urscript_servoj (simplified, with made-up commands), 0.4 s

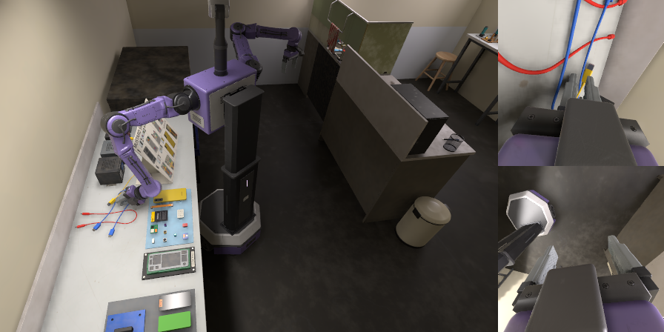R joints 112 20 -106 116 -146 107 8, 78 -613 325, 0 0 -100, 0 -100 0, 94. L joints 152 79 -82 110 159 -95 -54, 95 630 22, 62 58 -54, 39 37 84, 17. Torso joints 832. Base. Camera -898 846 1154, 46 -54 -71, -72 -69 6
right: servoj([1.9573, 0.3449, -1.8534, 2.0289, -2.5513, 1.8622, 0.1316])
right: rq_move(0)
left: servoj([2.6526, 1.3834, -1.4396, 1.9224, 2.7728, -1.6615, -0.9470])
left: rq_move(209)
set_torso([0.832])
set_base([0.000, 0.000, 0.0000])

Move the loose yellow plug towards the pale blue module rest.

right: servoj([1.9574, 0.3415, -1.8548, 2.0319, -2.5522, 1.8623, 0.1311])
left: servoj([2.6063, 1.2751, -1.4265, 1.9989, 2.6889, -1.5048, -0.9550])
